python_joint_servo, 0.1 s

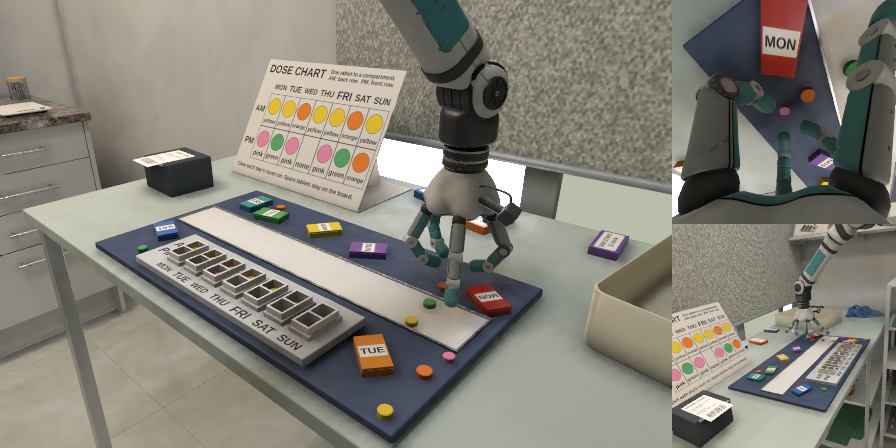R joints 9 72 65 0 43 -115, 707 -98 36, 0 0 -100, -28 96 0, 41, tips 0 -29 133, 110 -35 132, 16 23 133, -17 23 133, -112 -36 130. Torso joints 896. Base. Camera 151 -470 383, 61 69 -40, 75 -66 -1
arm.servo_j([0.153, 1.249, 1.138, 0.005, 0.753, -2.006])
arm.gripper.move(0.041)
arm.move_thumb(0.000, -0.029, 0.133)
arm.move_index(0.110, -0.035, 0.132)
arm.move_middle(0.016, 0.023, 0.133)
arm.move_ring(-0.017, 0.023, 0.133)
arm.move_little(-0.112, -0.036, 0.130)
torso.move(0.896)
base.move(0.000, 0.000, 0.000)

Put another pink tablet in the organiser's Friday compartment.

arm.servo_j([0.151, 1.269, 1.125, 0.005, 0.746, -2.005])
arm.gripper.move(0.036)
arm.move_thumb(0.000, -0.025, 0.133)
arm.move_index(0.113, -0.036, 0.129)
arm.move_middle(0.014, 0.020, 0.133)
arm.move_ring(-0.015, 0.020, 0.133)
arm.move_little(-0.113, -0.036, 0.129)
